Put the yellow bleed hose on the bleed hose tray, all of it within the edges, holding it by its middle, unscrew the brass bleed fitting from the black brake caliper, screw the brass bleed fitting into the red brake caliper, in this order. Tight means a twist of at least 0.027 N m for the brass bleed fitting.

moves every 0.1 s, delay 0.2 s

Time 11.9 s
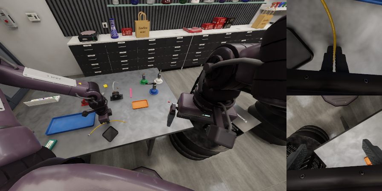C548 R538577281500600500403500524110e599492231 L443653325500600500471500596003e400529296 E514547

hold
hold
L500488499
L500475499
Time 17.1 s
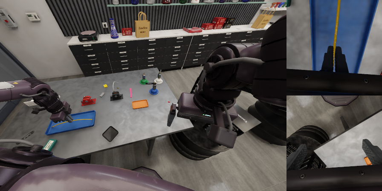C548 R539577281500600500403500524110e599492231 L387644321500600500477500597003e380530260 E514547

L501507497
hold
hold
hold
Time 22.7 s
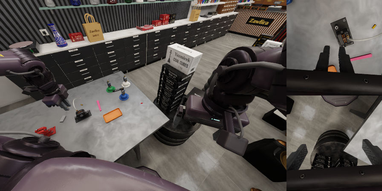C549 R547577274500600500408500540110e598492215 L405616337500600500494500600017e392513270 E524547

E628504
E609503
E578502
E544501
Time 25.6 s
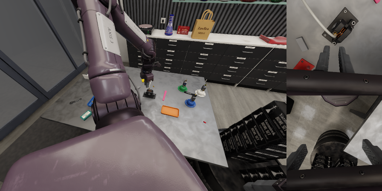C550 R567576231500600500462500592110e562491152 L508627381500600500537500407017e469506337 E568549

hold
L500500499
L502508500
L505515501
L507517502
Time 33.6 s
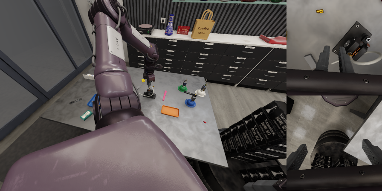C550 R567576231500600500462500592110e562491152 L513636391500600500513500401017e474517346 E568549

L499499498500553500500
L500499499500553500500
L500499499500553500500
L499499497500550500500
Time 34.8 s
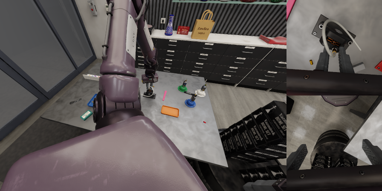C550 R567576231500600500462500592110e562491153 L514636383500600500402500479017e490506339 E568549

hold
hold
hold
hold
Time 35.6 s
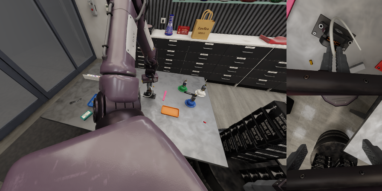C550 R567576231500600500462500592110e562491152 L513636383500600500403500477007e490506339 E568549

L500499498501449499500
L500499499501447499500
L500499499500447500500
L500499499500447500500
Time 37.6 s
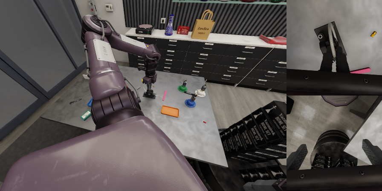C550 R567576231500600500462500592110e562491152 L514636383500600500547500588007e458532348 E568549

L499499499500447500500
L499498499500448500500
L499498499500448500500
L499498499500447500500
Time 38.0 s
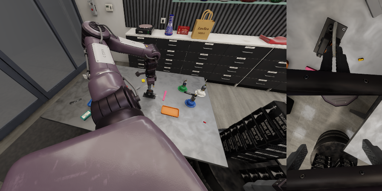C550 R567576231500600500462500592110e562491152 L514636383500600500469500595007e456535348 E568549

L499497499500447500500
L499497499500447500500
L499497498500447500500
L499496498500451500500
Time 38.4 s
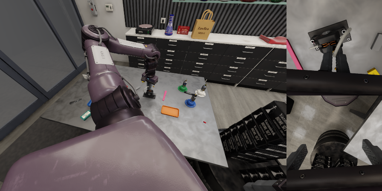C550 R567576231500600500462500592110e562491152 L514636383500600500410500543007e455538348 E568549

L500496498500470500500
L500496498500489500500
hold
hold
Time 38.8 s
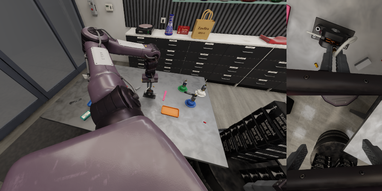C550 R567576230500600500462500592110e562491152 L514636383500600500400500497007e454539347 E568549

L500496498500501500510
hold
hold
L499497498
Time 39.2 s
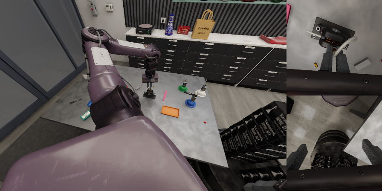C550 R567576230500600500462500592110e562491152 L514636383500600500400500497009e454539347 E568549

L498500500
L498501508500502500500
L499501515500506500500
L499501517500512500500
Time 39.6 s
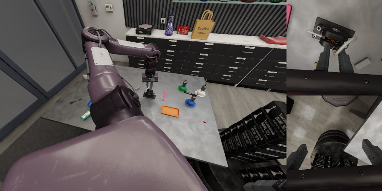C550 R567576231500600500462500592110e562491153 L514636384500600500400500497017e454539348 E568549

L500500515500519500500
L500498508501533500500
L499498501501546500500
L499499498500551500500
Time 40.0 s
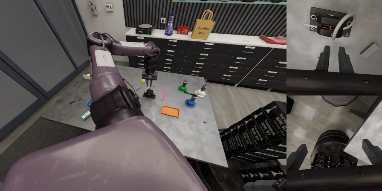C550 R567576231500600500462500592110e562491152 L514636391500600500405500530017e457543350 E568549

L499499498500553500500
L499499499500553500500
L499499499500553500500
L499499499500552500500
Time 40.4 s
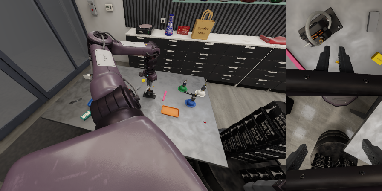C550 R567576231500600500462500592110e562491152 L514636391500600499455500589017e458542350 E568549

L499499498500552500500e503494500
L500498498500553500500
L500498498501553500500
L499498499501552499500
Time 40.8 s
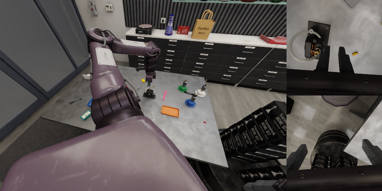C550 R567576231500600500462500592110e562491152 L514636391500600499524501597017e458540350 E568549

L499499499500552500500
L499499499500552500500
L499500497500550500500
L499500489500538500500
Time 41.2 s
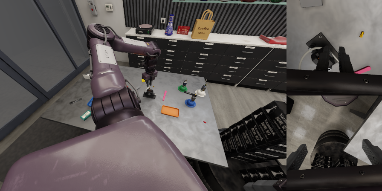C550 R567576231500600500462500592110e562491152 L514636391500600500587500550017e460537350 E568549

L499499482500525500500
L499498480500515500500
L499499482500508499500
L499499489
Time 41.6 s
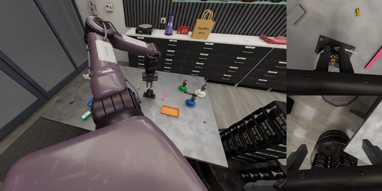C550 R567576231500600500462500592110e562491152 L514636385499600500600501498017e460531348 E568549

L499499496500501500500
hold
L499499499500500500483
hold
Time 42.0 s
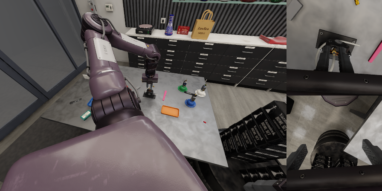C550 R567576231500600500462500592110e562491152 L514636383500600500600500495017e459529347 E568549

hold
hold
hold
hold
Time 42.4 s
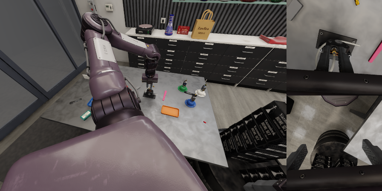C550 R567576231500600500462500592110e562491152 L514636383500600500600500495009e459529347 E568549

L500499499500496500500
L500499499500478500500
L500499499500460500500
L499499499500452500500
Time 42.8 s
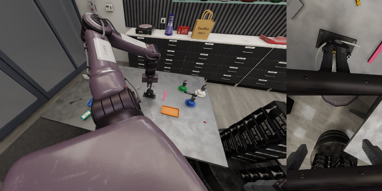C550 R567576231500600500462500592110e562491152 L514636383500600500600500502007e459529347 E568549

L499499499500450500500
L499499499500450500500
L500499499500450500500
L500499499500450500500
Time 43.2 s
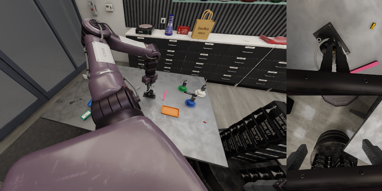C550 R567576231500600500462500592110e562491152 L514636383500600499566500575007e456534348 E568549

L500499499500450500500
L500498499500450500500
L499498499500451500500
L499498499500450500500
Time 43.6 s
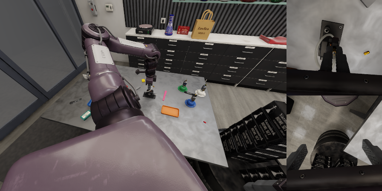C550 R567576231500600500462500592110e562491152 L514636383500600499495501600007e455537348 E568549

L500497499500450500500
L500497499500450500500
L499498499500454500500
L499499499500472500500
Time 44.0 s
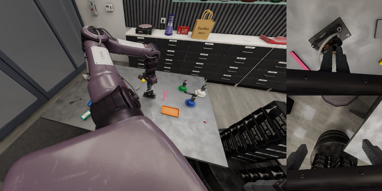C550 R567576231500600500462500592110e562491152 L514636383500600500434500575007e455538348 E568549

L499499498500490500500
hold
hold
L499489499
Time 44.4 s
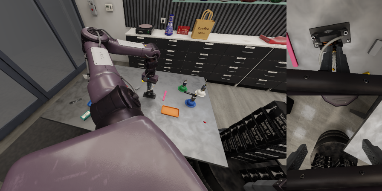C550 R567576231500600500462500592110e562491152 L514635383500600500412500547007e454539348 E568549

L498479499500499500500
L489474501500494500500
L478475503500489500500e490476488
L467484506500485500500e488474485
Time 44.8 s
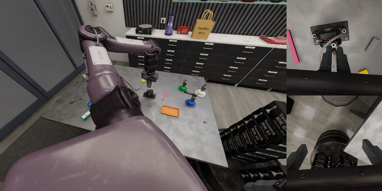C550 R567576231500600500462500592110e562491152 L513630383500600500411501546009e453537347 E568549

L459494508500481500500
L457499509500479500500
L456499510500479500500
L457499510500480500500
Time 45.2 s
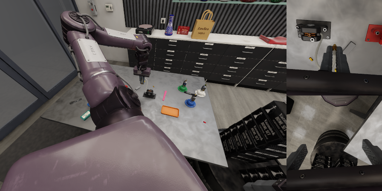C550 R567576231500600500462500592110e563491152 L498625387500600500402500522007e448527341 E568549

L457499509500480500500
L456500509500480500500
L457500509501479500500
L460502508501480500500
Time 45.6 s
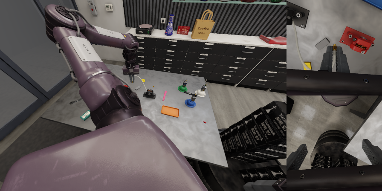C550 R567576231500600500462500592110e563491152 L479625391500600500400500490007e442523334 E568549

L465506507500483500500
L478510504500488501500
L491513501500494501500
L497508500501498500500
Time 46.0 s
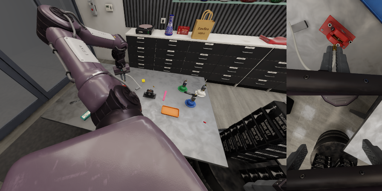C550 R568576231500600500462500592110e563491152 L462628395500600500408500461007e439524332 E568549

L499502499
L499498498500500500500
hold
hold
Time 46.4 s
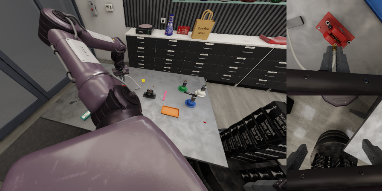C550 R568576231500600500462500592110e563491152 L461630395500600500409500459007e439525332 E568549

L499506500
L497512501
L497511501
L498508500
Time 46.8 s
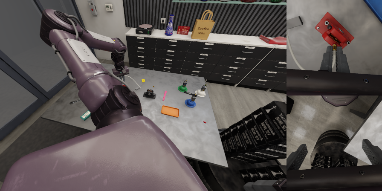C550 R568576231500600500462500592110e563491153 L461632396500600500409500460007e439525333 E568549

L499506499
L500505499
hold
hold
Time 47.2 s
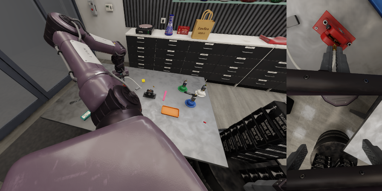C550 R568576231500600500462500592110e563491152 L460637396500600500409500459007e440528334 E568549

hold
L499499498500521500500
L500499498500543500500
L500499498500550500500
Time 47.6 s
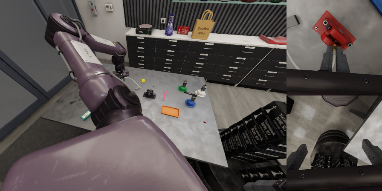C550 R568576231500600500462500592110e563491152 L460637396500600500404500472007e440527335 E568549

L500499498500551500500
L500499498500551500500
L500499499500550500500
L499499498500550500500
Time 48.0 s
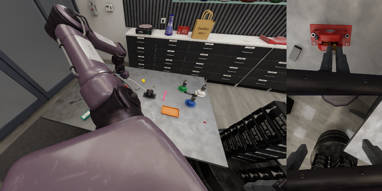C550 R568576231500600500462500592110e563491152 L460637396500600500412500548007e444522336 E568549

L499499498500551499500
L500499498500551499500
L500499499501550500500e517489503
L500498499501550500500
